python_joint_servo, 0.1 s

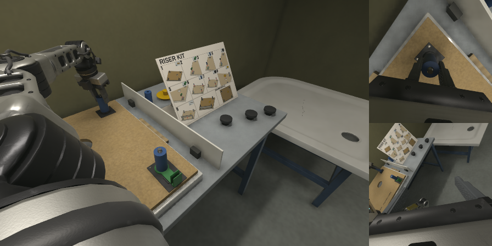R joints 91 108 -50 134 -45 66 0, 297 -259 1137, 52 62 -58, 63 -74 -22, 110. L joints 111 95 -115 42 -86 78 -20, 232 777 867, 12 8 -99, 55 -84 0, 35. Torso joints 348. Base. Head 50 38. Camera 96 66 1233, 51 60 -62, 77 -64 0
right.servo_j([1.594, 1.891, -0.880, 2.334, -0.777, 1.153, -0.004])
right.gripper.move(0.110)
left.servo_j([1.940, 1.652, -2.003, 0.731, -1.494, 1.367, -0.345])
left.gripper.move(0.035)
torso.move(0.348)
base.move(0.000, 0.000, 0.000)
head.move(0.872, 0.664)

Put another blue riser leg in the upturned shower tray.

left.servo_j([1.936, 1.649, -2.010, 0.725, -1.484, 1.361, -0.349])
left.gripper.move(0.025)
